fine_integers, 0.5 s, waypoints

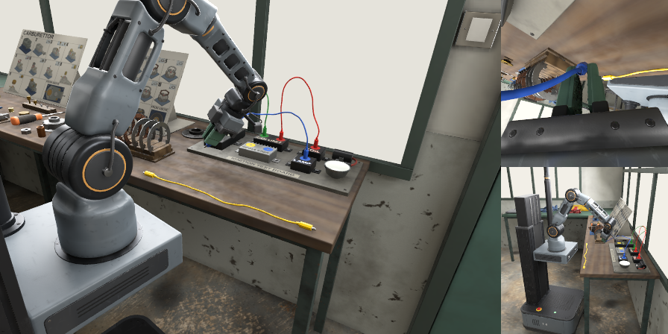R 444 81 86, -27 47 -84, -41 -85 -34, 11. Base. Camera -188 -544 425, 72 54 -43, 63 -78 7
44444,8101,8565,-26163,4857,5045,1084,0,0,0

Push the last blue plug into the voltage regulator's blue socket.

53573,1003,10219,-28335,725,-1989,18,3,0,-3
